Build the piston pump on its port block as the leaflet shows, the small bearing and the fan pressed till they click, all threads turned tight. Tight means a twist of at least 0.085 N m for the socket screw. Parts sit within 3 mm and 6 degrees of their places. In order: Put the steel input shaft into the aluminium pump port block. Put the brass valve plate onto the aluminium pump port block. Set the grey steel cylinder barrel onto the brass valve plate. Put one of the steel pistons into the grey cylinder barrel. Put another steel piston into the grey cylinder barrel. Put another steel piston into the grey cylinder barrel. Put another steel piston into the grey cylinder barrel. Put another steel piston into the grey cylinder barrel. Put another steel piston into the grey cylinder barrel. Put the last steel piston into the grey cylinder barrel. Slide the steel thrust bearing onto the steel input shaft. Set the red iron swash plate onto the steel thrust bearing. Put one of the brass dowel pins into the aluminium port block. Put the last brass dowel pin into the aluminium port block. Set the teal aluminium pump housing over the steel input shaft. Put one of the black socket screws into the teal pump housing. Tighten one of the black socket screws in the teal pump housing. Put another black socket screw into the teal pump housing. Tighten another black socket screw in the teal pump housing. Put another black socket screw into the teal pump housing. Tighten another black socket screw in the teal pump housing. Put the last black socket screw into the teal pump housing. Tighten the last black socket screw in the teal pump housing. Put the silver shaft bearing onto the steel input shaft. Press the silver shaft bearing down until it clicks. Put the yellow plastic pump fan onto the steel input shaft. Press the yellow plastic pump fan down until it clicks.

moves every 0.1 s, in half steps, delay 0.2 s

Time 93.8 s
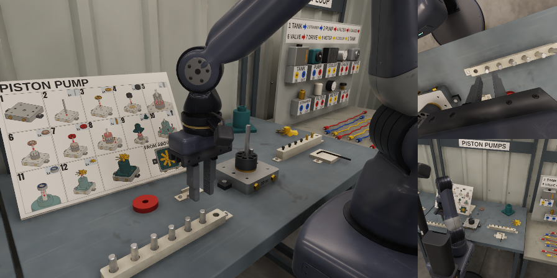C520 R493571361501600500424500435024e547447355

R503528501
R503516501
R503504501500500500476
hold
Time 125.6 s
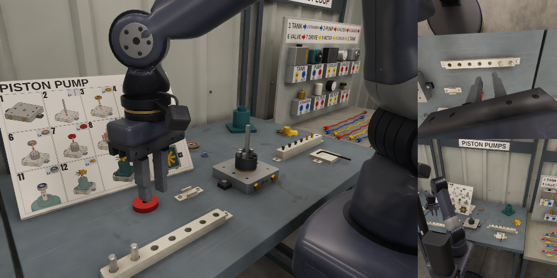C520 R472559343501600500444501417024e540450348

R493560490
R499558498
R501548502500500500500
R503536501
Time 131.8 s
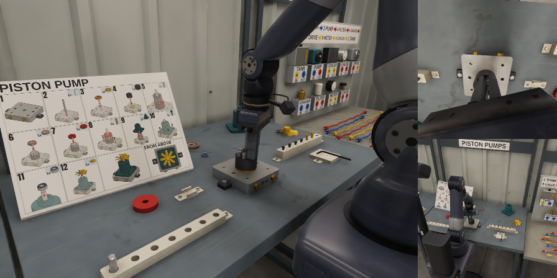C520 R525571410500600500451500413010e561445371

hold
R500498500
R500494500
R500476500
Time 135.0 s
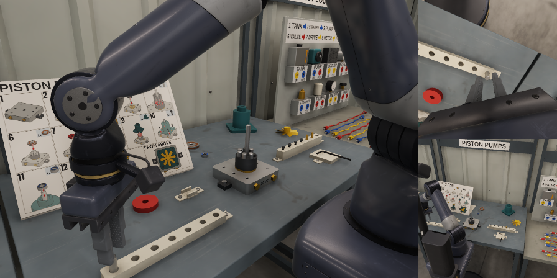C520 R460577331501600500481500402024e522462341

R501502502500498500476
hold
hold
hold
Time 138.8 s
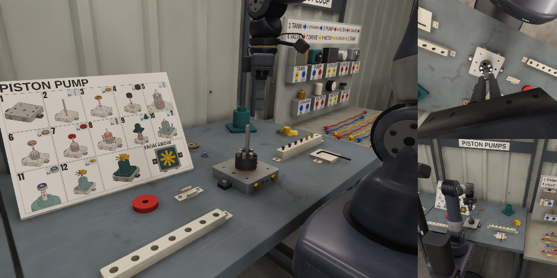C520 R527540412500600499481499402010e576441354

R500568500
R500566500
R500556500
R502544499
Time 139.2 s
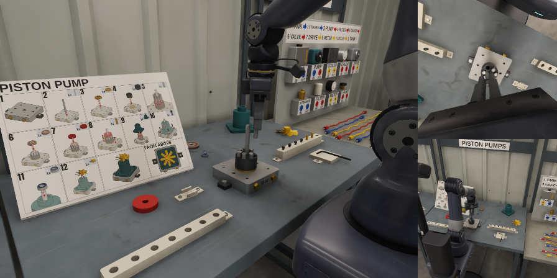C520 R527556414500600499482499402010e569443364

R502524499
hold
hold
hold
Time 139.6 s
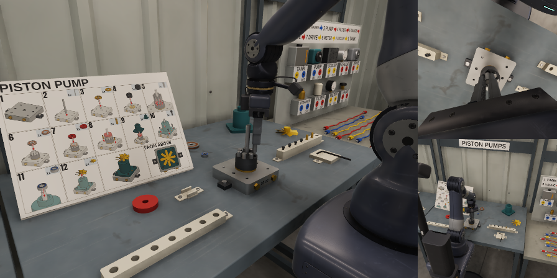C520 R527562414500600499481499402010e566444367

hold
R500510500500502500500
R500520500
R500522500
R500518500
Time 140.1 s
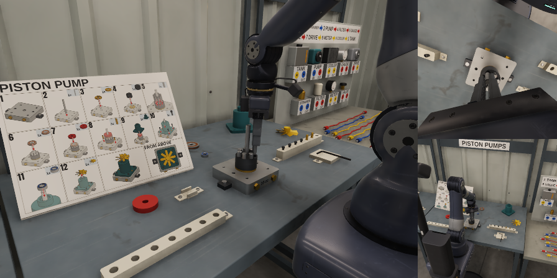C520 R527564414500600499480499402010e565444369

hold
R502506499
hold
hold
R502506499
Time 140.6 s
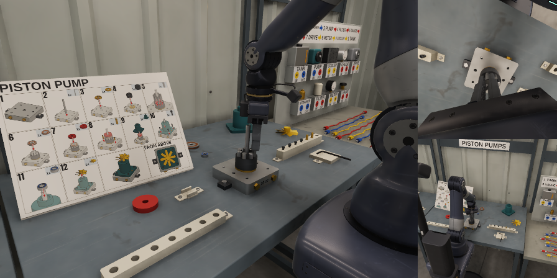C520 R527566414500600499481499402010e564445370

R502508499
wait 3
R502502499
R502500499500500500510
R502498499500500500506
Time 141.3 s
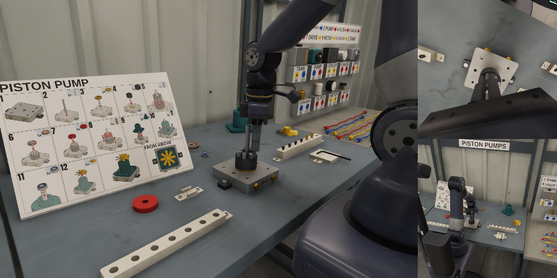C520 R527567414500600499481499402010e564445370

hold
hold
R500498500
R500490500
R502480499
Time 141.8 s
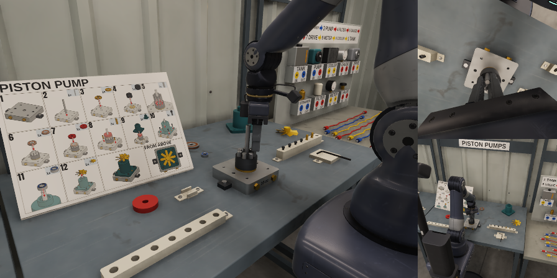C520 R527566413500600499481499402016e564445370

R502476499
R501480502
R501490502
hold
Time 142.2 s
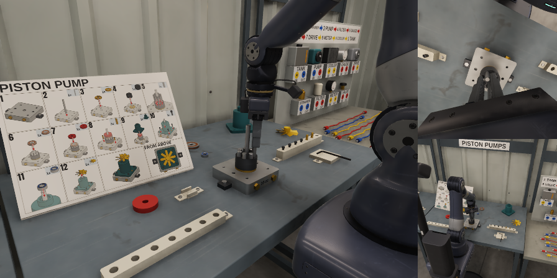C520 R527563413500600499481499402016e566444368

hold
R502500499500500500484
hold
hold
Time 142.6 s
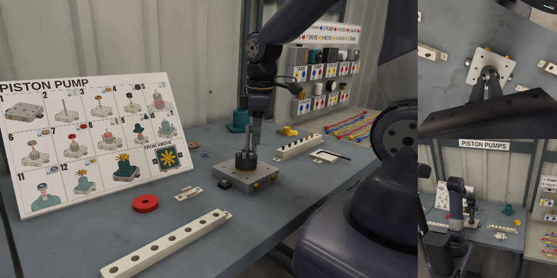C520 R527562414500600499481499402015e566444367

R500498500
R500504500
R500514500
R502522499
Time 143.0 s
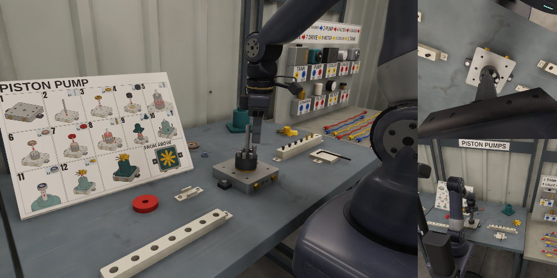C520 R527562414500600499481499402000e566444367

R502520499
R502520499
R502522499
R502522499
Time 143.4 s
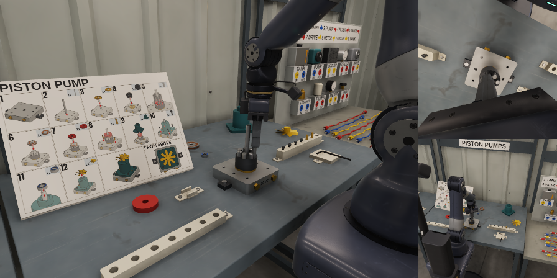C520 R527565414500600500481500402000e565444369

R502520499
R502518499
R502518499
R502516499
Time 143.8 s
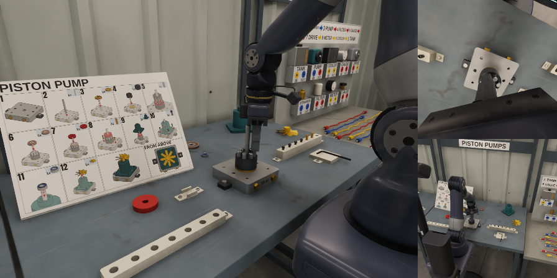C520 R527567414500600500481500402000e563445370

R502516499
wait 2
R502494499
R502470499
R502448499
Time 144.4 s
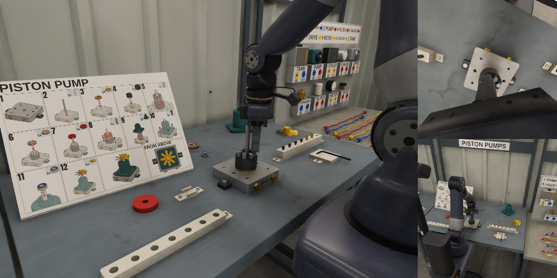C520 R527568413500600500481500402000e563445371

R502438499
R500438500
R501438502
R501440502
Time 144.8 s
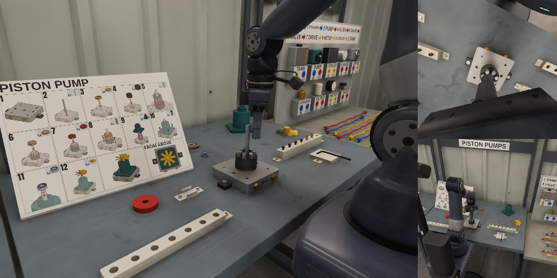C520 R527557413500600499481499402000e568443365

R498444505500502500540
R486464520500508500540
R470490539500516500540
R456518555500524500540
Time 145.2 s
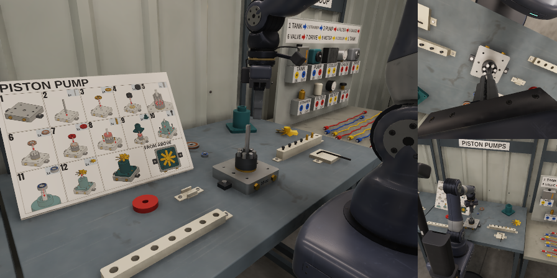C520 R526544415500600500479500402007e573442359

R448536566500528500540
R441546576500532500540
R436548583501534502539
R433550586501536502500
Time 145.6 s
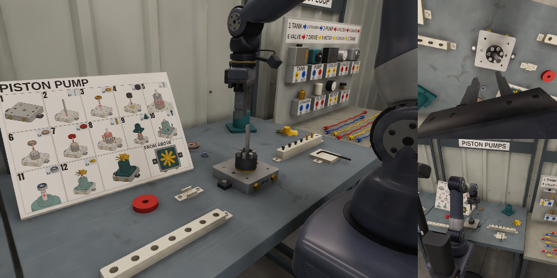C520 R514550429501600499458499409048e560446374

R433552586501536502500
R434552584501536502500
R434550584501536502500
R434548584501536502500
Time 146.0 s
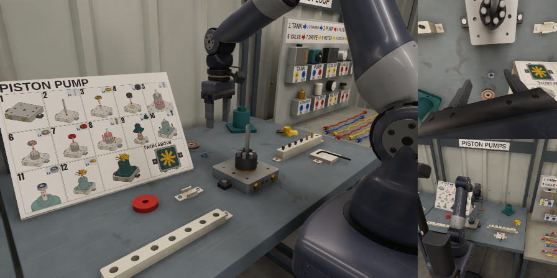C520 R500562448500600499435499424078e546459392

R436550583503534501500
R442552573502530499500
R453550559500526500500
R471546537501516502500
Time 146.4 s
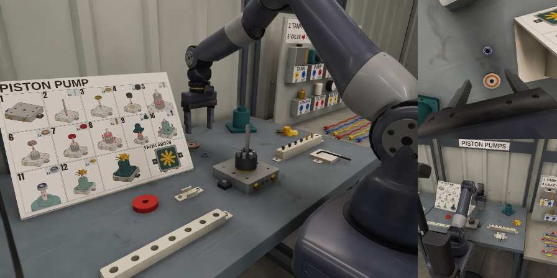C520 R487572464500600499420500440078e536472404

R488540517501506502500
R497522504501502502500
R500506500
hold
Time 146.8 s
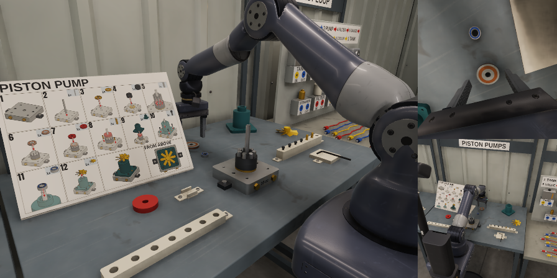C520 R482582471500600499414500449078e530486412

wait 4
R501498497
hold
hold
hold
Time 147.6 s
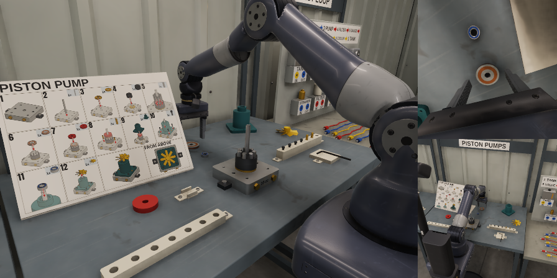C520 R482582471500600499414499449078e530486412

R502512499
R500526500
R500528500
R500520500
R502512499
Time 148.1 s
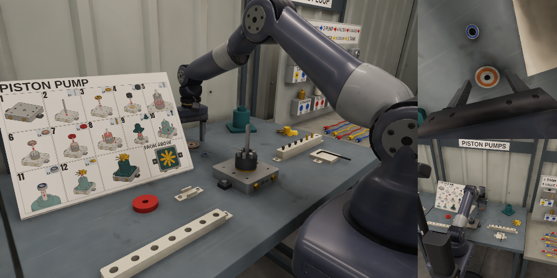C520 R481586471500600499414499449078e529488412

hold
hold
R502496499502500499470
hold
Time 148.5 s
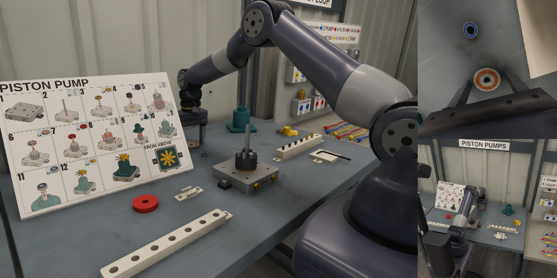C520 R481588471500600499414499449078e529489413

hold
hold
hold
hold
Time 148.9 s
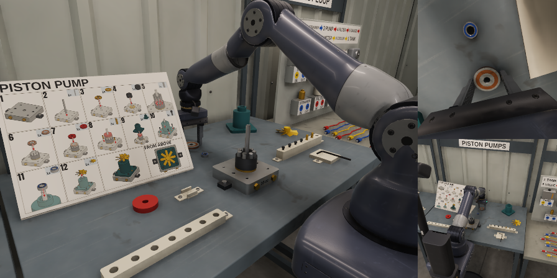C520 R481588471500600500414500449056e529489413

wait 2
R502476499
R506452495
R518436478
R531434458
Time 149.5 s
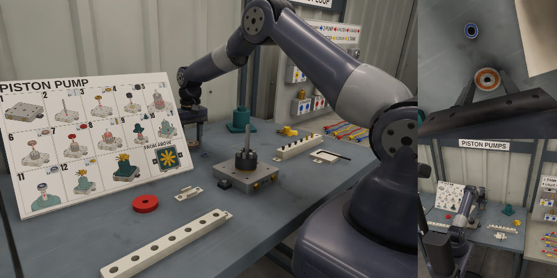C520 R482583471500600500414500449056e530486412

R545434438
R556440423
R561442416
R561444416
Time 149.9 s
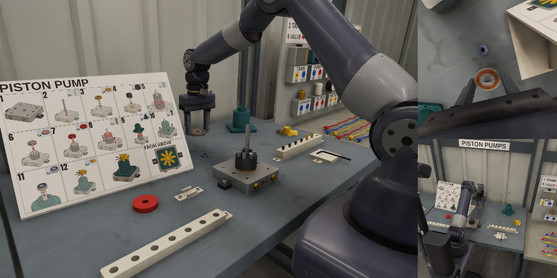C520 R489571461500600500414500449056e535474405

R563444415
R563442415
R563442415
R561444416
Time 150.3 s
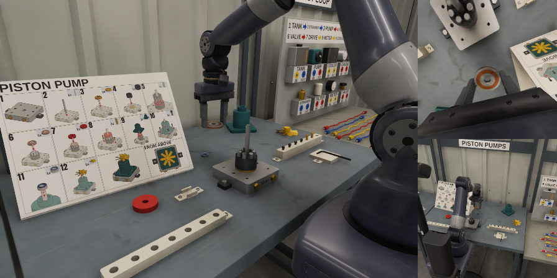C520 R504558440500600500414500449056e550453385

R560446419
R557450425
R549460436
R538476450
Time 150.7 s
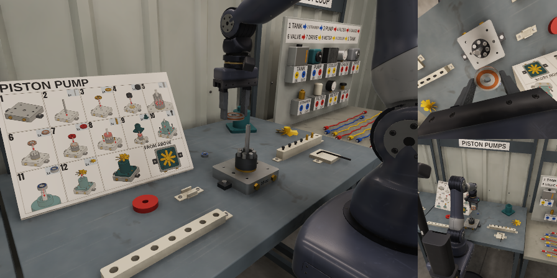C520 R515547425500600500414500449056e561446372

R524502468
R514522482
R505520493
hold
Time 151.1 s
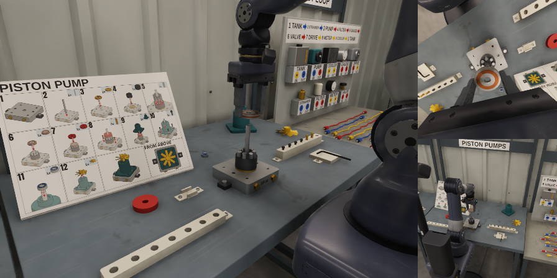C520 R522545415500600500414500449056e571442361

hold
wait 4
R501500502
hold
hold
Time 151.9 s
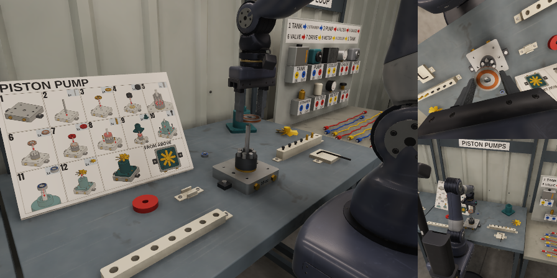C520 R522547415500600500414500449056e570442361

hold
R502508499
R502518499500502500500
R500522500
R501518502
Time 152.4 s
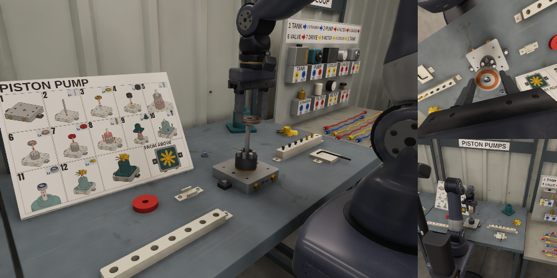C520 R522549415501600500414500450056e569443362

hold
R502502499
hold
hold
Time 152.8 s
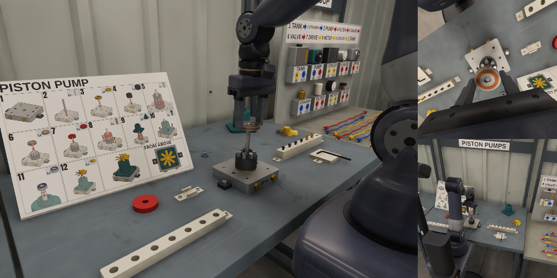C520 R522551415500600500413500450056e568443364

R500522500
R500548500
R498560501
R497556499
R499544498
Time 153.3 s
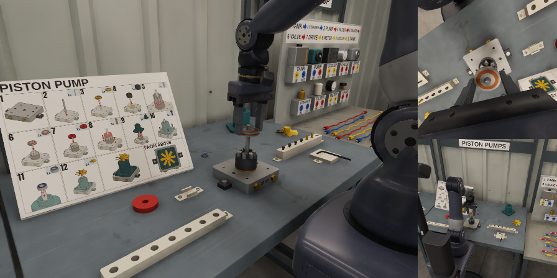C520 R522557415501600500413500450056e566444366

R502528499
R502514499
hold
hold
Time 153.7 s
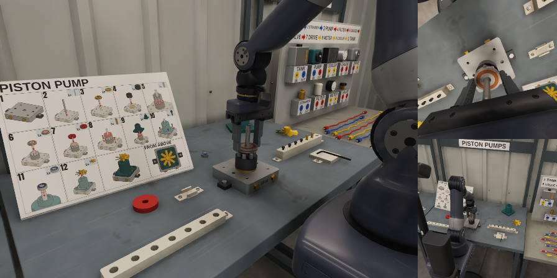C520 R522567414501600500413500450056e560446372

R500500500500500500514
hold
hold
hold
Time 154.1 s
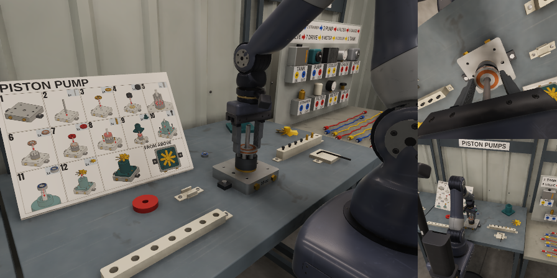C520 R522567414501600500413500450061e560446372

R502486499
R502464499
R501450488500498500508
R499452467
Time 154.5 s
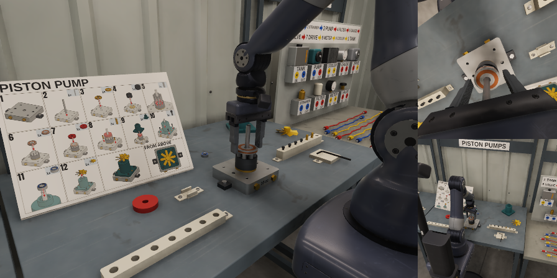C520 R522566414501600500413500450070e561446371

R496468442500498500500
R492488419500496500500
R476506405500496500500
R455518400500494500500
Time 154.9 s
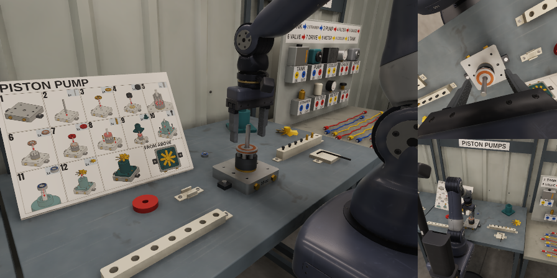C520 R521557408501600500414501449078e567443363

R432528416498492501500
R410538440498492501500
R396544465498492501500
R388548481498492501500
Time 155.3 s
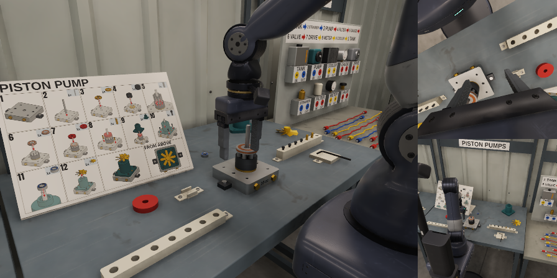C520 R511560387501600501417501445078e565443358

R388548490498492501500
R385548492499492503500
R390546494499494503500
R397544495499494503500
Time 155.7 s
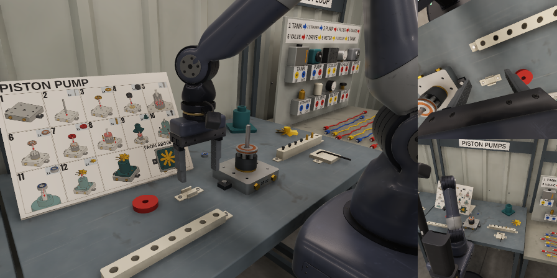C520 R488570382502600500420501440078e543450363

R413536496499494503500
R437526498
R462516499500498500500
R485506501500498500500
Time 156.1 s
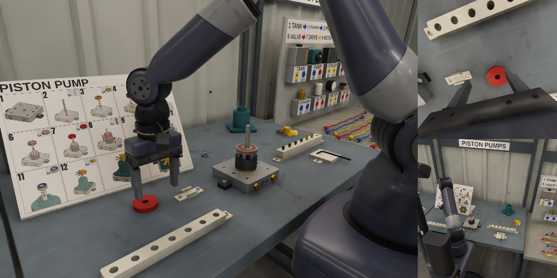C520 R466580380501600500423501436078e524461365

hold
hold
hold
hold
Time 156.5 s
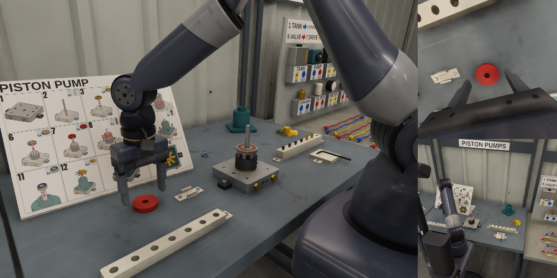C520 R461582380501600500424501435078e520465365

hold
hold
R504498500
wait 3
R503512501
R504524503
R504526503
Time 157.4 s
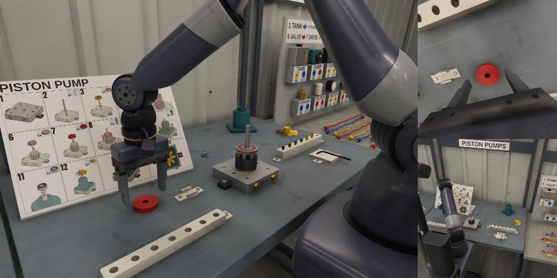C520 R461582380501600500424501435078e520465365

R503522501
R503512501
hold
hold
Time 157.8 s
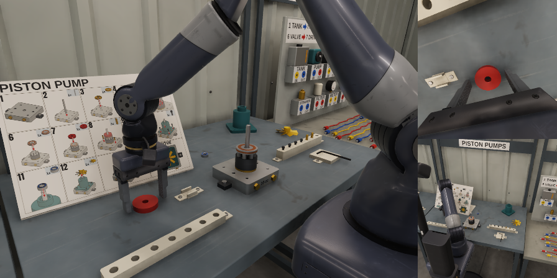C520 R461588380501600500424501435078e518467366

R502498499499500503470
hold
R503498501500500500500
hold
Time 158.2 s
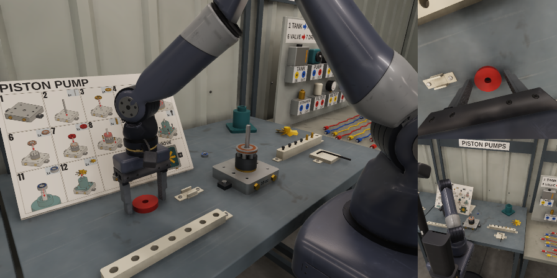C520 R461588380500600500424500435069e518467366

hold
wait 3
R503476501
R506452504
R524436513
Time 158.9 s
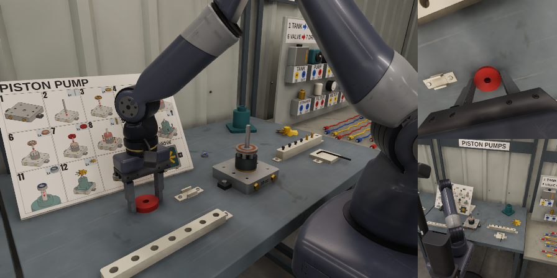C520 R461588380501600500424500435056e519466366

R547432524
R570434537
R583440546
R591444549
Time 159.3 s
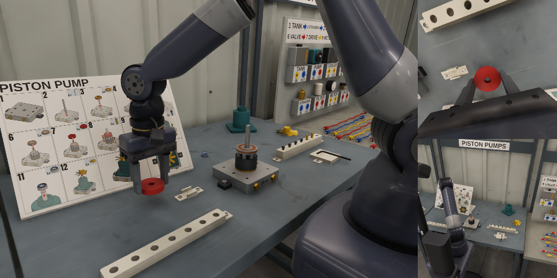C520 R466576383500600500424500435056e527460366

R592444551
R593442552
R595442552
R595444552
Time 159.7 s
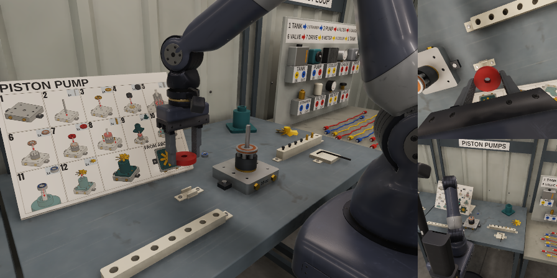C520 R487562395500600499424499435056e549448366

R592444551
R589444550
R584448548
R570462539
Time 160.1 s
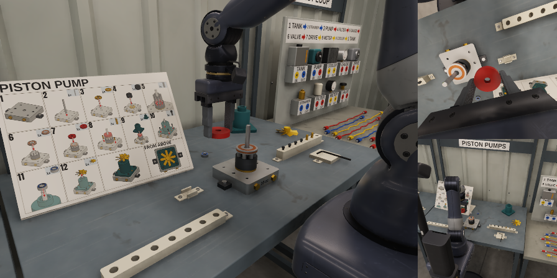C520 R504551405500600499424499435056e561444364

R556478533
R537502522
R521522512
R507520505
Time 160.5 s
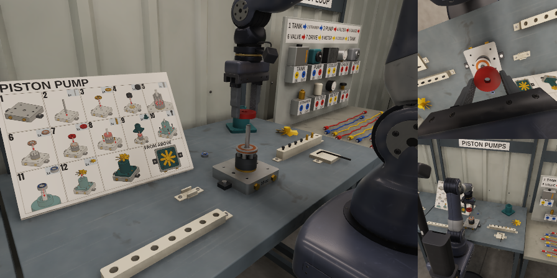C520 R521543414500600499424499435056e571442360

hold
hold
hold
hold
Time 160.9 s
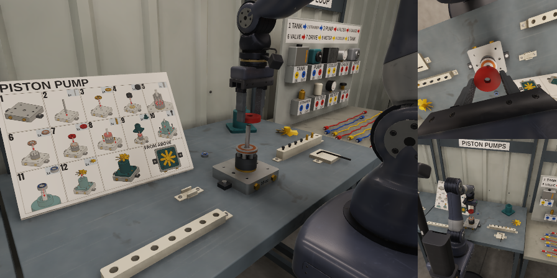C520 R522546415500600499424500435056e570442361

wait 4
R502510499
R502520499
R500520500
R500516500501500502500
hold
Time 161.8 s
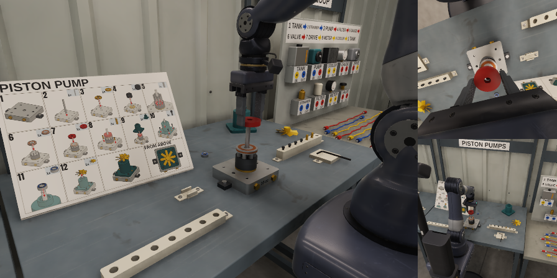C520 R522549415500600499424500435056e569443362

R502502499
hold
hold
R500520500
R500540500
